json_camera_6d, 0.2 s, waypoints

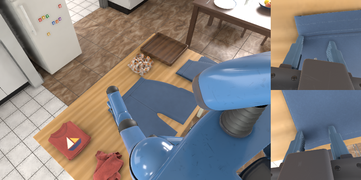R 97 402 1182, 3 59 80, 70 -59 41, 51. L -133 143 1381, 3 59 80, 81 -48 33, 50. Base. Camera 1213, -2 -60 -80
{"right": {"position": [0.097, 0.402, 1.182], "rotation": [-0.713, -0.551, 0.434, 0.701, -0.586, 0.407], "gripper": 0.051}, "left": {"position": [-0.133, 0.143, 1.381], "rotation": [-0.583, -0.643, 0.497, 0.812, -0.483, 0.328], "gripper": 0.050}, "base": [0.000, 0.000, 0.000]}

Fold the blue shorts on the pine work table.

{"right": {"position": [0.097, 0.404, 1.184], "rotation": [-0.712, -0.551, 0.435, 0.701, -0.586, 0.407], "gripper": 0.051}, "left": {"position": [-0.133, 0.144, 1.383], "rotation": [-0.583, -0.643, 0.497, 0.812, -0.483, 0.328], "gripper": 0.050}, "base": [0.000, 0.000, 0.000]}
